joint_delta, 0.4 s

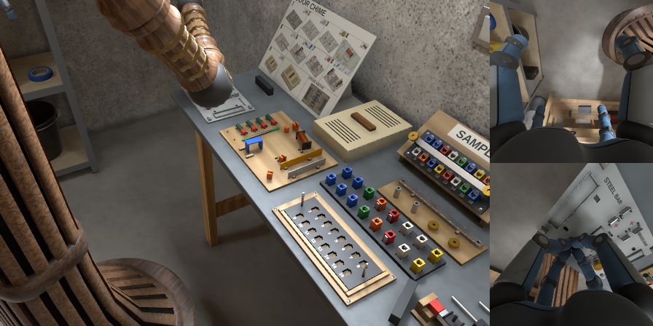R joints 5 32 -54 81 26 -100 168, 630 72 40, 0 0 -100, -48 -87 0, 6, tips 0 -12 175, 15 -2 176, 1 14 176, -14 0 176. L joints 3 75 94 125 -75 -96 -15, 293 654 277, 0 0 -100, 39 -92 0, 195, tips 0 110 179, 110 0 179, 0 -110 179, -110 0 179. Torso joints 532. Base. Camera -300 -779 788, 61 43 -66, 57 -82 0

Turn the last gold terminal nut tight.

R500499500503498500500507t500492503i504502501m499504501r496500501 L501500500501500500499500 B500500500
